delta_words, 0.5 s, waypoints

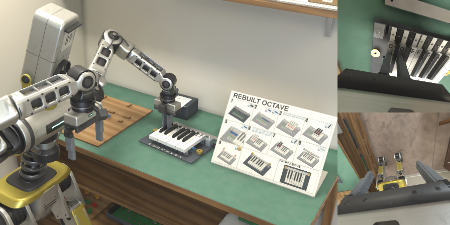R -221 692 1132, 0 100 0, -51 0 -86, 110. L 13 975 1777, 0 100 0, 80 0 -61, 16. Base. Camera 1033, 1 46 89, 100 -2 0

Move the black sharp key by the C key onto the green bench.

R right 0 L up 14 tipaway 0 close 16 B500500500
